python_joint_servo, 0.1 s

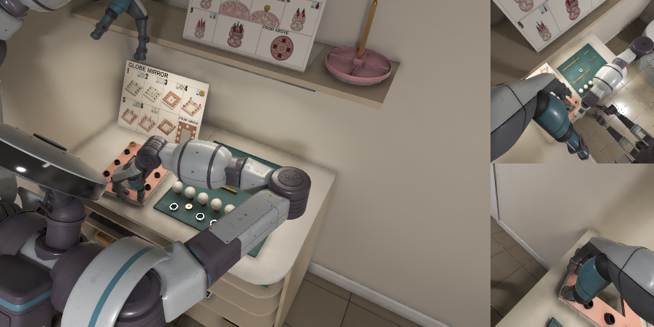R joints 117 24 -92 121 86 -52 -4, 476 175 52, 0 0 -100, -18 98 0, 40, tips 26 26 154, 34 86 155, 9 86 154. L joints 163 39 -88 82 132 -115 45, 574 153 588, -68 0 -74, -71 27 65, 119, tips 21 14 152, 30 -130 154, 6 -130 154. Torso joints 352. Base. Camera -89 -512 1017, 65 28 -70, 42 -91 3
right.servo_j([2.041, 0.427, -1.611, 2.115, 1.494, -0.906, -0.074])
right.gripper.move(0.040)
right.move_thumb(0.026, 0.026, 0.154)
right.move_index(0.034, 0.086, 0.155)
right.move_middle(0.009, 0.086, 0.154)
left.servo_j([2.836, 0.676, -1.537, 1.431, 2.307, -2.013, 0.794])
left.gripper.move(0.119)
left.move_thumb(0.021, 0.014, 0.152)
left.move_index(0.030, -0.130, 0.154)
left.move_middle(0.006, -0.130, 0.154)
torso.move(0.352)
base.move(0.000, 0.000, 0.000)

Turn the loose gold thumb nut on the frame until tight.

right.servo_j([2.039, 0.399, -1.609, 2.097, 1.486, -0.907, -0.062])
right.gripper.move(0.034)
right.move_thumb(0.023, 0.032, 0.153)
right.move_index(0.034, 0.085, 0.155)
left.servo_j([2.836, 0.676, -1.537, 1.430, 2.307, -2.013, 0.793])
